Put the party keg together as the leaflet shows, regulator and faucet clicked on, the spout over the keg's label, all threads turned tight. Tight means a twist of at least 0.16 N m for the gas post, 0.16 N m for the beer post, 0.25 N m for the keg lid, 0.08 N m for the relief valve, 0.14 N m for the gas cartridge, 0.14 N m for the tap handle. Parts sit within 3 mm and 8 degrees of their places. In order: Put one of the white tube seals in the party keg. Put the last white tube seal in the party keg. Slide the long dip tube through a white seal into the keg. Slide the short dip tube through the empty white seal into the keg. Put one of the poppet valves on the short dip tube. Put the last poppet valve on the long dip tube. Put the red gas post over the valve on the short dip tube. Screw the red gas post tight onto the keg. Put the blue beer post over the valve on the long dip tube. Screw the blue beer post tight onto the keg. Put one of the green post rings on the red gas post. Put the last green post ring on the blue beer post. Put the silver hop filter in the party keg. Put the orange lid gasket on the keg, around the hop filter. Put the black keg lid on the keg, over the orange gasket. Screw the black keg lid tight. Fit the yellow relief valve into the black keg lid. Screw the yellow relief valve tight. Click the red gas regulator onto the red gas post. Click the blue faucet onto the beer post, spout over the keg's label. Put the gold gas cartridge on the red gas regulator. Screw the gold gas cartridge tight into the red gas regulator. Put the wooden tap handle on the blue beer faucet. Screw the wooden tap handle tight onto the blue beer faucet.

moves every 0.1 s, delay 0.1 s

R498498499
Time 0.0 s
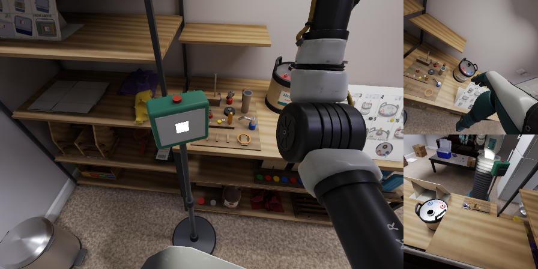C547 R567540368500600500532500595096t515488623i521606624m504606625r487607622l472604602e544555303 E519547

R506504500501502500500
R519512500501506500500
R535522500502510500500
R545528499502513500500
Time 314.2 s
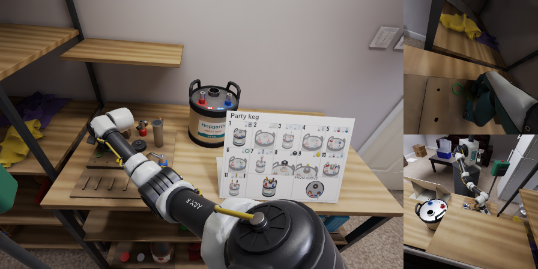C540 R414649392498600501414498552012t517528606i517566607m506543569r490541561l479540555e485604317 E444538

R516471500
R529464503
R539461505
R547460507
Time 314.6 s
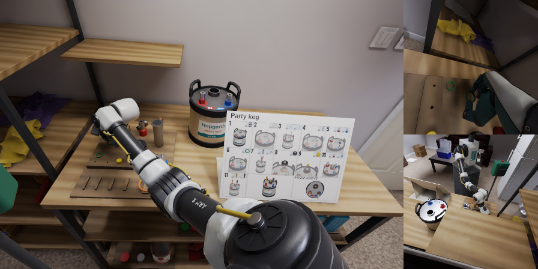C540 R422638393498600501414497552012t517528606i517566608m506543569r490541561l479540555e490606319 E444538

R548462508
R550464509499497500500
R550465510499494500500
R551465511500491500500
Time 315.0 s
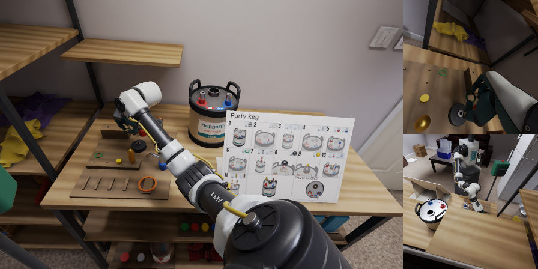C540 R442623397497600501413497549012t517528606i517566608m506543569r490541561l479540555e511605329 E444538

R550466512500490500500
R551467512500490500500
R551467513499490500500
R551467514499489500500
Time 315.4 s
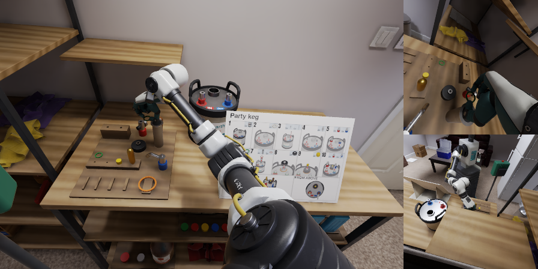C540 R459612401497600501408497538012t517528606i517566608m506543569r490541561l479540555e526598335 E444538

R550467515500489500500
R549468515500489500500
R549468515500488500500
R550468516500488500500
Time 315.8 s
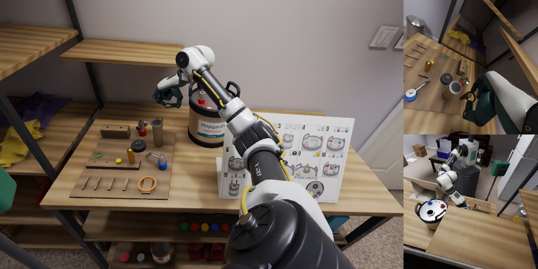C540 R478601408498600500403498525012t517528606i517566608m506543569r490541561l479540555e542583341 E444538

R550469517500488500500
R547472516500489500500
R544475515500489500500
R536483512500492499500
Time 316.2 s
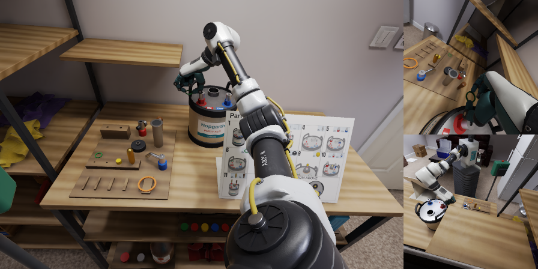C541 R496590415497600500400497509012t517528606i517566608m506543569r490541561l479540555e543572344 E444538

R529491509500495499500
R517502504
R508510500500499499500
R502510497
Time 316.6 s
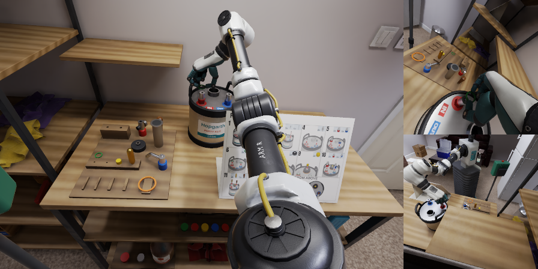C541 R506588419497600500400497503012t517528606i517566608m506543569r490541561l479540555e536565347 E444538

hold
R500499497
hold
hold
hold
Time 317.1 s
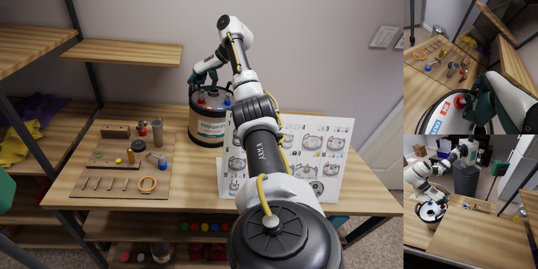C541 R506590419498600500400498503012t517528606i517566608m506543569r490541561l479540555e537566346 E444538

hold
R500499496
hold
hold
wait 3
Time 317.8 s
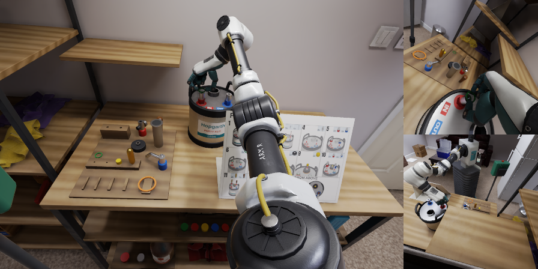C541 R506590419498600499400498503012t517528606i517566608m506543569r490541561l479540555e537567346 E444538

hold
R501499497499500501500
R502500497496500501500
R502501498494501502500
R501502497493501502500
R501501496495500501500
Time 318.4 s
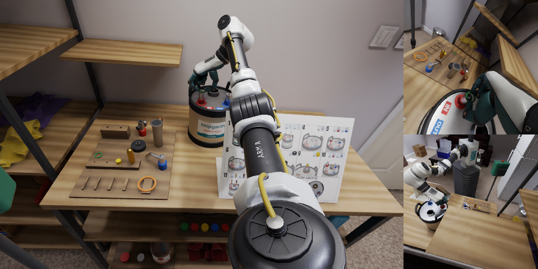C541 R507591419496600495400496503012t517528606i517566608m506543569r490541561l479540555e534564347 E444538

R500500495
R500499495
R500501495
R501502496
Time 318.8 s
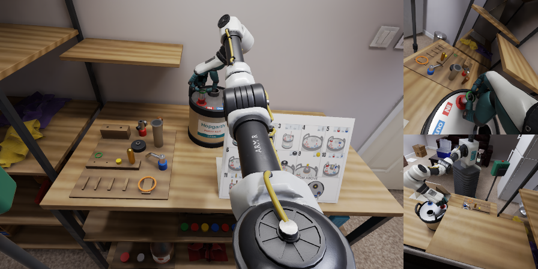C541 R507592419495599490400496503012t517528606i517566608m506543569r490541561l479540555e529559348 E444538

R500503496
hold
R500500495500500500500
hold
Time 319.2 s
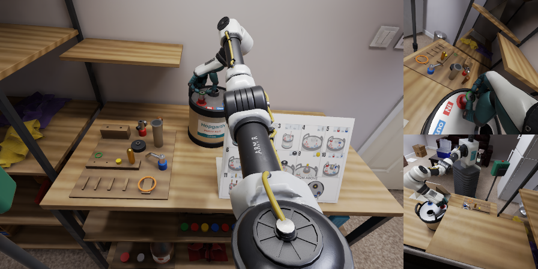C541 R507593419496599491400496503012t517528606i517566608m506543569r490541561l479540555e530561348 E444538

hold
hold
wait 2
R500498495
hold
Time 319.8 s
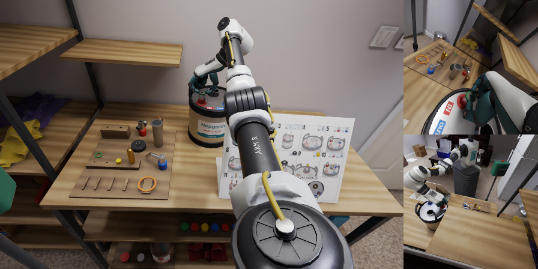C541 R507593419495599490400496503012t517528606i517566608m506543569r490541561l479540555e530561348 E444538

hold
R500498495
hold
hold
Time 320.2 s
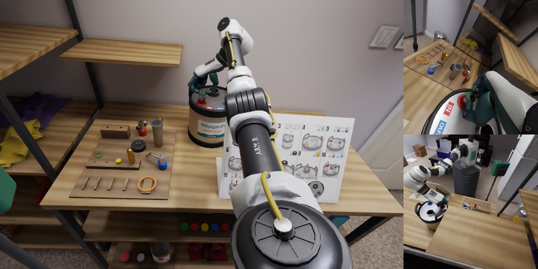C541 R507593418495599490400496503012t517528606i517566608m506543569r490541561l479540555e531562348 E444538

R501501496
R501504496
R500507496
R500507496t500501500
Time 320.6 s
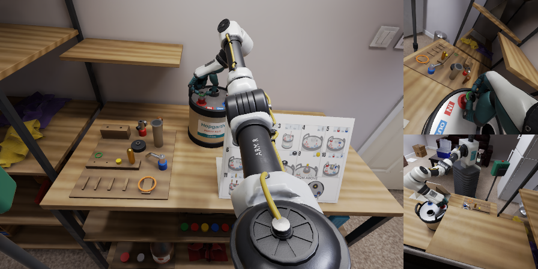C541 R507595418495599490400496503012t517528606i517566608m506543569r490541561l479540555e531563347 E444538

Rt500500501i500499500
Rt500499500i500501500
R500498496t500497500i500503500
hold
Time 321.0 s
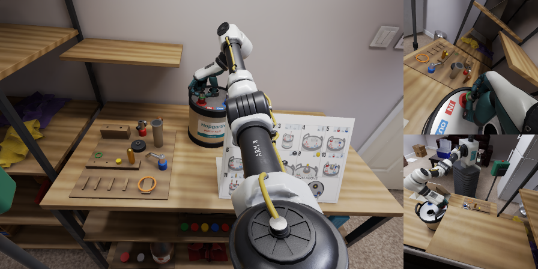C541 R507596418495599490400496503012t517527606i517566608m506543569r490541561l479540555e532564347 E444538

Rm500500503r500500502l500500502
Rt500499500m500500504
Rm500500504
Ri500501500m500500503r500500502l500500502
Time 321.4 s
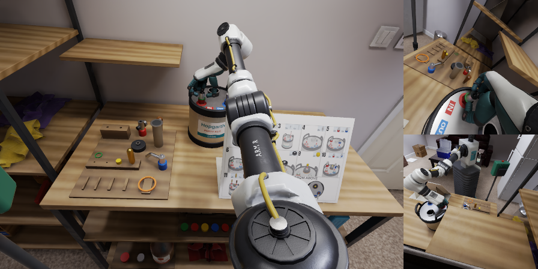C541 R507597418495599490400496503016t517525606i517569608m506543573r490541563l479540557e532564347 E444538

Rr500500502
hold
Rr500500502l500499501
R499493495r500499501
R497484494m500501501
R492480492501501500500l501500501
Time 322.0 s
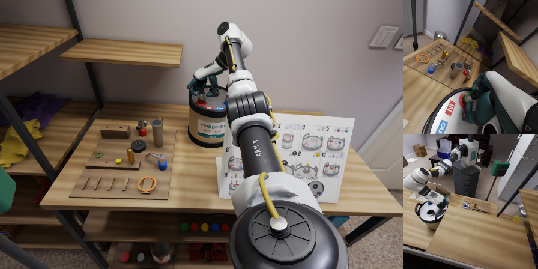C541 R506595418495599490400496503017t517525606i517570608m506543574r490540566l478539559e532564347 E444538

R484485487501502500500
R478493482501503500500
R471499478501503500500
R461506475502504500500
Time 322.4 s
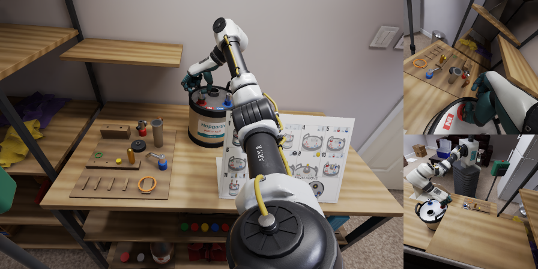C541 R500591414496600492400496506017t517525606i517570608m506544575r490540566l479539560e538569346 E444538

R453514472502505500500
R451520472502505500500
R451523473502505501500
R452525476503504501500
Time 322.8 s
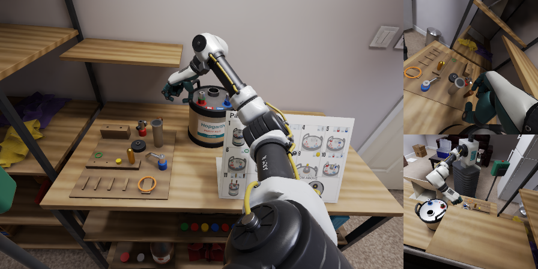C540 R483597405496600495401497512017t517525606i517570608m506544575r490540566l479539560e546576342 E444538

R452526477503504500500
R453526479502504500500
R452527480502503500500
R452528481502503500500
